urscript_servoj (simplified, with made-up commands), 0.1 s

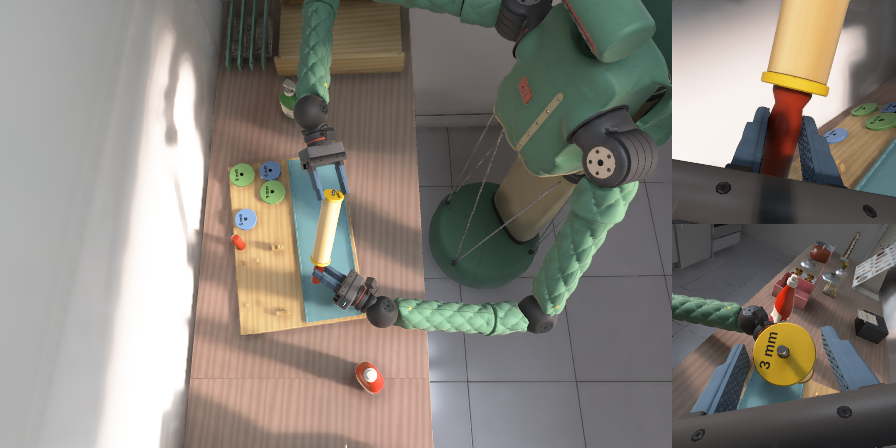R joints 88 44 -83 110 -56 31 -68, 754 44 396, 10 94 -34, 86 9 49, 66. L joints 21 28 -16 102 -69 33 -105, 853 165 199, 57 -80 20, -56 -56 -61, 27. Torso joints 922. Base. Camera 875 544 1607, -8 -33 -94, -93 37 -5
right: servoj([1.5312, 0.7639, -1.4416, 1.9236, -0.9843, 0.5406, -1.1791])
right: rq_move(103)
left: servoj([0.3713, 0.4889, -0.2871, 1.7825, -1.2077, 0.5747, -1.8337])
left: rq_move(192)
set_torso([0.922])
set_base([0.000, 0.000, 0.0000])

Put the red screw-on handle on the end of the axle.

right: servoj([1.5344, 0.7716, -1.4415, 1.9260, -0.9833, 0.5514, -1.1779])
left: servoj([0.3704, 0.4879, -0.2862, 1.7829, -1.2060, 0.5732, -1.8316])
left: rq_move(255)
set_base([0.000, 0.000, 0.0001])
